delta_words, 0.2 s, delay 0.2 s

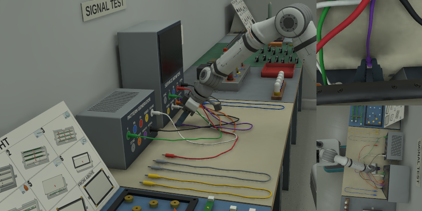R 41 615 1553, -56 82 15, -26 0 -97, 11. Camera 631, -2 33 94, 100 7 0

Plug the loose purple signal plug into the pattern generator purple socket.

R up 11 near 1 close 11
